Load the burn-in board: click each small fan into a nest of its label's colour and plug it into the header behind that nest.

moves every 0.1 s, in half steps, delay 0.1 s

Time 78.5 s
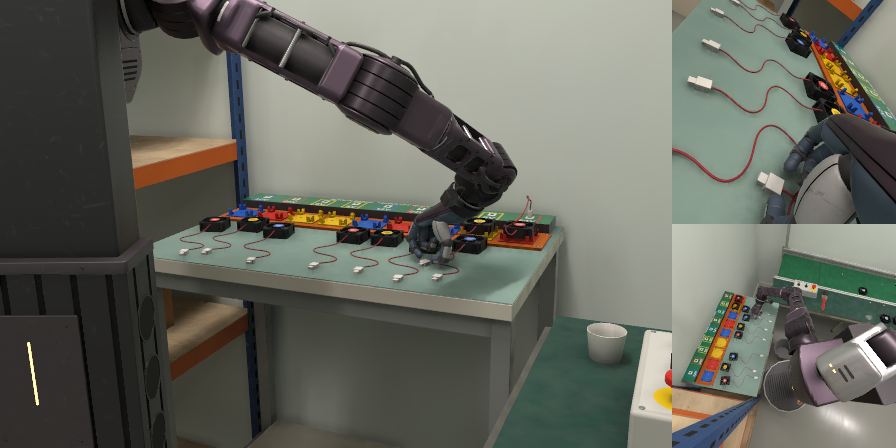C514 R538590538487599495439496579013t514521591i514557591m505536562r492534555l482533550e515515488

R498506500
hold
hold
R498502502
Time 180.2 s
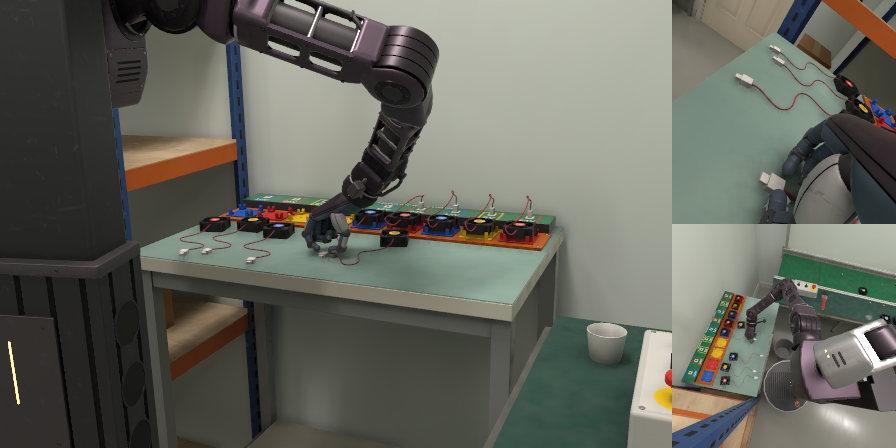C514 R495589553490599491415496552009t515525589i515555592m506536563r492534556l482533550e524506496

hold
hold
Rt499502503i500495500
R498512502t499503503
Ri501494500
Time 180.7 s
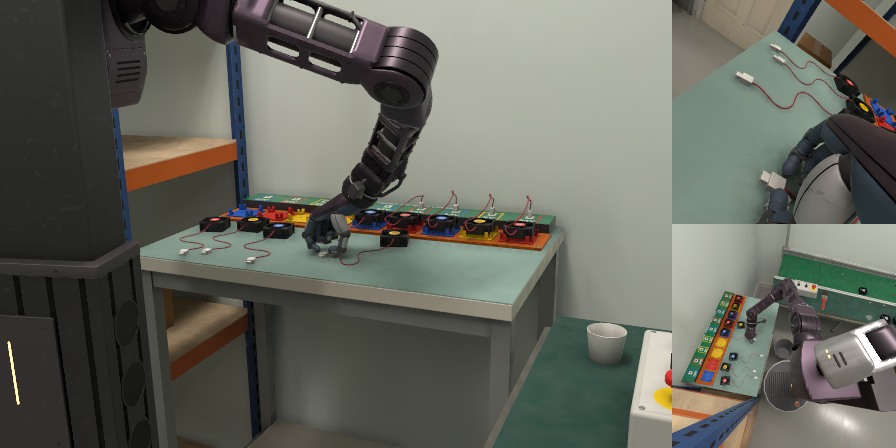C514 R495589553490599490415497552007t515525588i515553592m506536563r492534556l482533550e524506496

Rt499502502i501494499
R496512501i500500499
Rt499496502i500499499
Rt500497502i501497498m500500499r500500499
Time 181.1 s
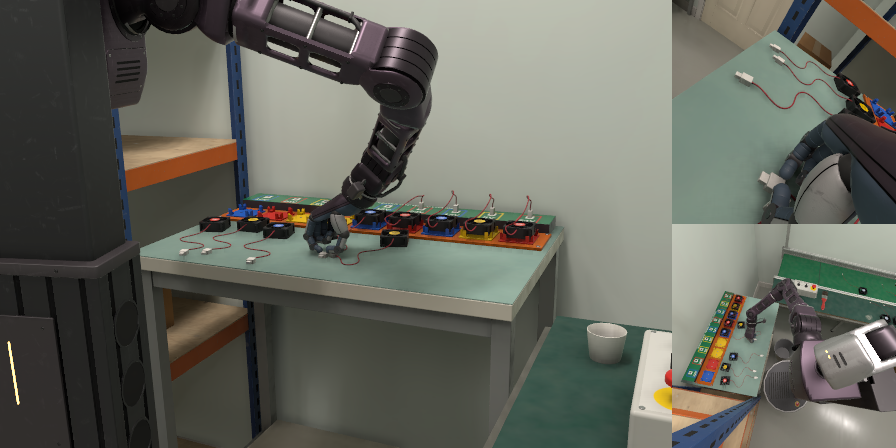C514 R495589554490599491415496552000t515530587i515549591m506536563r492534556l482533550e524507496

Rt500498502i501495498m500500497r500500498l500501498
Rr500500497l501500498
Rt500499503i500495499m500500497l501500498
Rt500500502i501494498m500500497r500500498l500500498
Rt500501502r500500498l500500498
